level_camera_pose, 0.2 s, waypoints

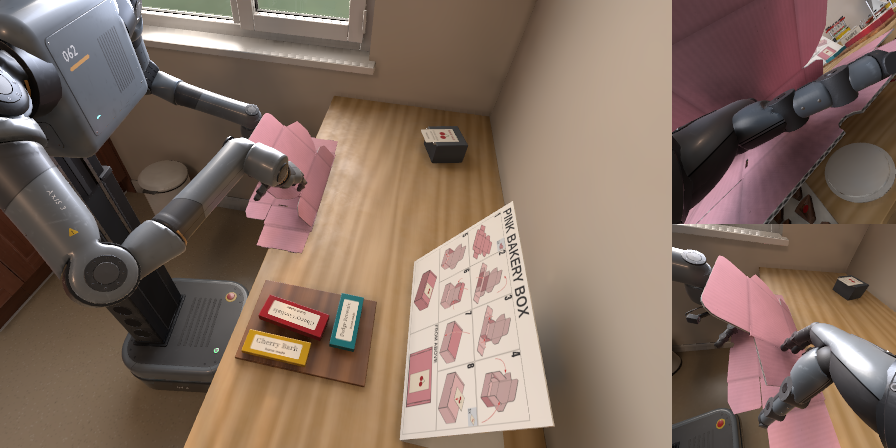R -141 640 708, -38 90 21, 66 11 74, 96, tips 17 -13 122, 28 96 126, 6 107 125, -18 107 121. L -113 773 900, 44 84 -31, -68 54 50, 87, tips 124 -4 34, 29 -107 123, 6 -108 124, -18 -107 121. Base. Camera 1605, 3 74 67, 100 -3 0
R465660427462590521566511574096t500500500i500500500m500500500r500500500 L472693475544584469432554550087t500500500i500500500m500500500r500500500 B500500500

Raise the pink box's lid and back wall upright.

R467660426462590520566510575096i500498500m500499501r500499500 L471696475541587471430550551072i499506502m500513502
